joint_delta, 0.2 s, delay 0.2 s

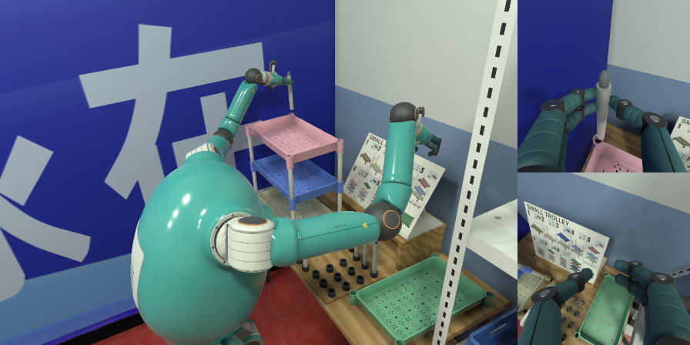R joints 95 24 -22 73 41 -89 98, 701 -6 1124, 63 32 -71, 55 -83 11, 31, tips 0 -25 145, 12 23 146, -12 24 147. L joints 42 72 35 80 -138 69 -84, 557 722 1204, 84 42 -34, 45 -89 1, 13, tips 0 14 145, 12 -15 146, -12 -16 146. Torso joints 440. Base. Camera -77 -849 1660, 24 85 -48, 94 -32 -10

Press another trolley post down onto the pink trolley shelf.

R500500500500500500500501t500500500i500500499m500500500 L498502493489504500493487t500491496i500509497m500509497 B500500500
